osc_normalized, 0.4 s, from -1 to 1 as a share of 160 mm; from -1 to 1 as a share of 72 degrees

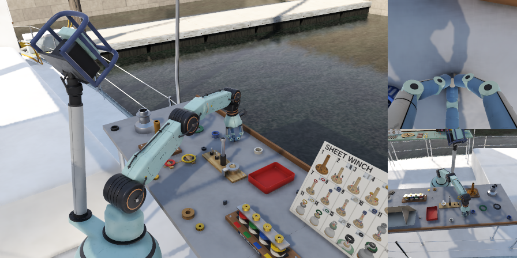R 679 -27 22, 9 -3 -100, -69 -72 -4, 5, tips 0 -11 146, 9 5 147, -9 5 146. Base. Camera -633 -838 941, 67 56 -49, 61 -79 -5

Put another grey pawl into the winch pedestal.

[-0.035, 0.009, 0.099, 0.000, 0.000, 0.028, 1.00, 0.000, 0.000, 0.000, 0.000, 0.000, 0.000, 0.000, 0.000, 0.000, 0.000, 0.000, 0.000]
